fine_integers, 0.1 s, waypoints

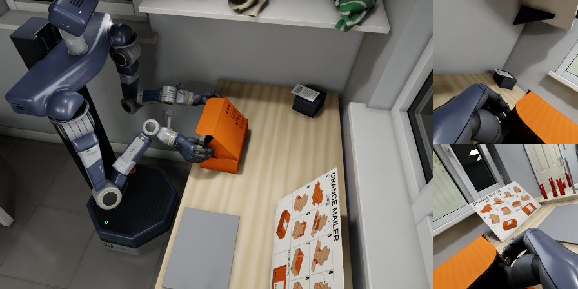R 512 -77 924, 83 41 -37, 49 -86 15, 1, tips 16 43 122, 21 61 125, 5 58 125, -13 55 121, -28 56 109. L 512 142 923, 83 -41 -37, -49 -86 -15, 1, tips 16 -43 122, 21 -60 125, 4 -57 124, -13 -61 120, -27 -57 109. Base. Camera 723 -834 1872, -15 63 -76, 97 22 -1
51197,-7712,92362,-23584,-7481,-16550,108,1629,4320,12222,2068,6053,12490,465,5803,12506,-1259,5495,12105,-2766,5626,10892,51182,14223,92304,23604,-7442,16534,80,1620,-4255,12215,2093,-5960,12466,401,-5709,12426,-1276,-6100,12045,-2735,-5692,10923,0,0,0

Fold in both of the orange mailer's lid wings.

51290,-7425,92075,-23630,-7561,-16150,585,1703,4127,12235,2102,6245,12519,465,6062,12416,-1256,5700,12008,-2766,5926,10892,51353,13954,92079,23630,-7436,16288,51,1420,-4792,12025,2090,-5308,12320,392,-5700,12420,-1257,-6110,12053,-2716,-5849,10925,3,0,0
